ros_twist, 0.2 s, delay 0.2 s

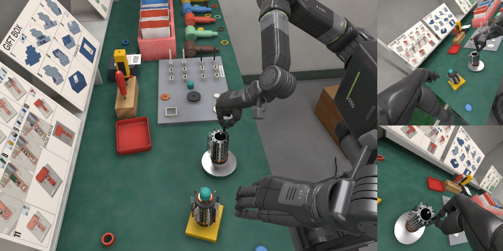R 471 -7 176, 8 -3 -100, 90 -43 9, 0, tips 16 39 124, 17 52 126, 6 45 62, -10 43 56, -22 42 51. L 436 351 333, -9 -15 -98, -86 50 0, 96, tips 15 12 123, 21 -106 124, 4 -106 125, -13 -107 122, -28 -104 102. Base. Camera 594 593 840, -1 -67 -74, -100 6 -3

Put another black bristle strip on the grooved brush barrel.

right_twist: {linear: {x: 0.020, y: -0.008, z: -0.005}, angular: {x: 0.00, y: -0.04, z: 0.65}}
right_gripper: {position: 0.000}
right_thumb: {thumb_x: 0.000, thumb_y: 0.000, thumb_z: 0.000}
right_index: {index_x: 0.000, index_y: -0.005, index_z: -0.003}
right_middle: {middle_x: 0.000, middle_y: 0.000, middle_z: 0.000}
right_ring: {ring_x: 0.000, ring_y: 0.000, ring_z: 0.000}
right_little: {little_x: 0.000, little_y: 0.000, little_z: 0.000}
left_twist: {linear: {x: 0.000, y: 0.000, z: 0.000}, angular: {x: 0.00, y: 0.00, z: 0.00}}
left_gripper: {position: 0.096}
left_thumb: {thumb_x: 0.000, thumb_y: 0.000, thumb_z: 0.000}
left_index: {index_x: 0.000, index_y: 0.000, index_z: 0.000}
left_middle: {middle_x: 0.000, middle_y: 0.000, middle_z: 0.000}
left_ring: {ring_x: 0.000, ring_y: 0.000, ring_z: 0.000}
left_little: {little_x: 0.000, little_y: 0.000, little_z: 0.000}
cmd_vel: {linear: {x: 0.000, y: 0.000}, angular: {z: 0.00}}
